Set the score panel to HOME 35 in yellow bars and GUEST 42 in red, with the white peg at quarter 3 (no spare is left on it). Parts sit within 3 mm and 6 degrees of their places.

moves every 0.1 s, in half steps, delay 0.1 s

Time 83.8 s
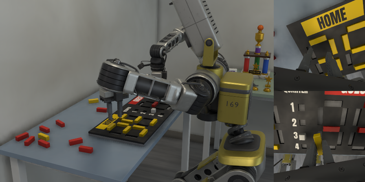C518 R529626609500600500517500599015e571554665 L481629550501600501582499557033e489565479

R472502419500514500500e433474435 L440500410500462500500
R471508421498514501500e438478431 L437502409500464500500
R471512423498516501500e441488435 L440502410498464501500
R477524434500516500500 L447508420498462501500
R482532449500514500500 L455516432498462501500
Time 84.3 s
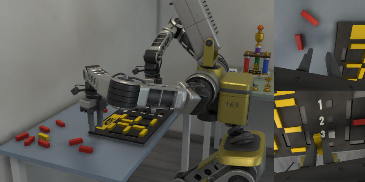C518 R522627587500600500531500595015e553548647 L465629525501600501557499582033e497572460

R489532472498512501500 L469522455498468501500
R496526489498510501500 L484524476498476501500
R499514498 L493516492501486502500
R500506500
L500500500500500500500
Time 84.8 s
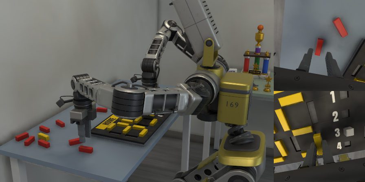C518 R519634580500600500541500591015e546550640 L458634514500600500534500594033e500576455

hold
L500502500
R498512501501500502500 L502518499498500501500e499496503
R498524501 L502534499
R501524502 L500536500
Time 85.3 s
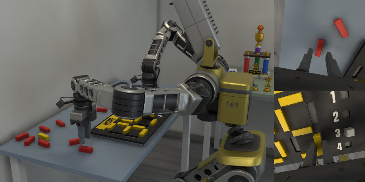C518 R519636580500600500541500591015e545550640 L458636514500600500533500594033e500576455

R500518500 L500534500
R500514500 L502524499
R500512500 L502516499
L500508500
L498502501
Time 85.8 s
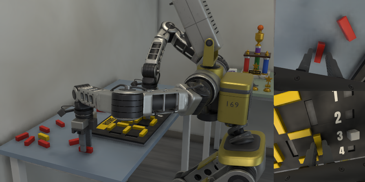C518 R519641580499600500541500591015e543552639 L458644514500600500533500594033e499577456

hold
hold
R500500500500500500518 L500500500500498500467
hold
hold
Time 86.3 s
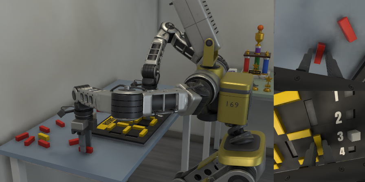C518 R519641580500600500541500591031e543552639 L458644514500600500532500595018e499578456

hold
R500496500
R500480500 L500492500
R499460503 L501480502
R495452518 L504454505500502500500
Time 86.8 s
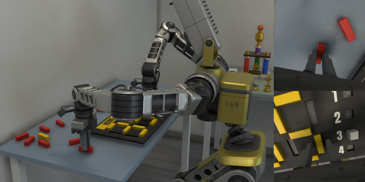C518 R519639580500600500541500591033e544551639 L458644514500600500532500595015e499577456

R490456535 L509434516
R487468550 L524432543
R484478562 L539444569e482460537
R481486567502500499500 L549466587500502500500e475462552
R482490569 L555486594e473466559
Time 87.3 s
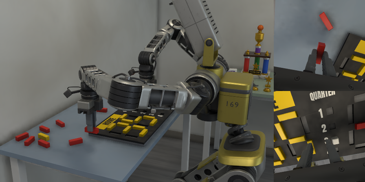C518 R516629590500600500541500591033e552550648 L463628523500600500533500594015e497571460

R481492567 L556498596499502498500
R482494569 L554498596
R480498569 L556500596502502499500
R480496569 L556500596502504499500
R482496569 L556500596e485476591
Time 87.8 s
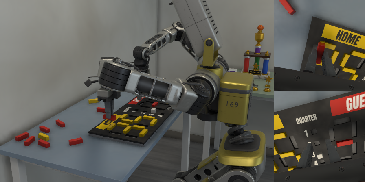C518 R510627611500600500540500591033e560554659 L479626552500600499535501594015e489563479

R481496567 L554500596e492476595
R481496567 L553500594502502499500
R482496569 L553500594
R482496569e517508514 L556500596500502500500
R480496569e514506510 L554500596
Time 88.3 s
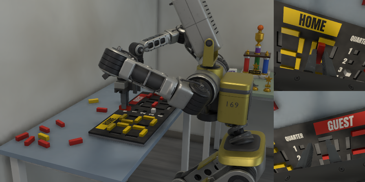C518 R505626630500600500540500591033e566558665 L494626579501600499537500593015e487558506

R480494569 L554500596503502501500
R481496567 L556500596
R481496567 L555502594502502499500
R481496567 L552506592
R484496562 L545518582500502500500
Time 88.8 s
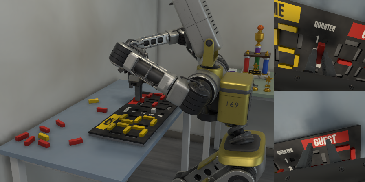C518 R500625647500600500540500591033e569561668 L507627603500600500539500592015e493559533

R485496553 L538528566
R489498537 L523532541502502499500
R491498524 L510532518
R495498512 L502518506
hold
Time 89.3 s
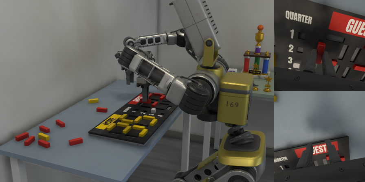C518 R496624660500600500540500591033e568563668 L516634618501600500540500592015e500565549

L498500501
R500500500
L500502500
L500514500501500502500
L499526498
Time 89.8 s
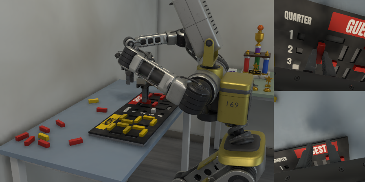C518 R496624660500600501540500591033e568563669 L516635618500600500540500592015e500566549

L499526498501502502500
L500518500
L500514500
L500514500
hold
